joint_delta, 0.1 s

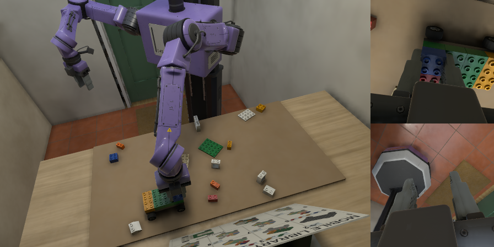R joints 143 73 41 125 -45 -103 73, 406 -305 172, 0 0 -100, 7 -100 0, 49. L joints 120 -7 -24 71 48 -65 40, 603 328 79, 0 0 -100, 74 -68 0, 30. Torso joints 700. Base. Camera 844 597 754, -55 -44 -71, -54 83 -10

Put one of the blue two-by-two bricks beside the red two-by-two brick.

R418369545485480620428500 L496502499494501497501515 B500500500
